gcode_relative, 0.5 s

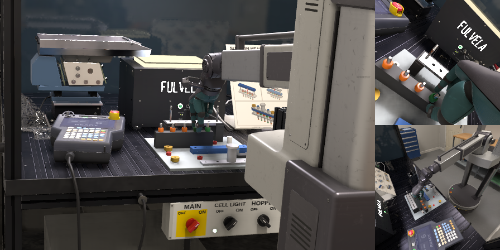R 830 83 71, -1 0 -100, 100 0 -1, 11, tips 15 27 122, 15 68 123, 6 36 87, -9 31 78, -18 32 70. Base. Camera -886 638 509, 93 -29 -23, -28 -96 6

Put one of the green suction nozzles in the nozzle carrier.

G91 G1 X0.0 Y0.0 Z0.0 A0.0 B0.0 C0.0 S3.5
M100 (thumb) 0.0 6.4 -0.3
M100 (index) 0.2 -2.5 0.0
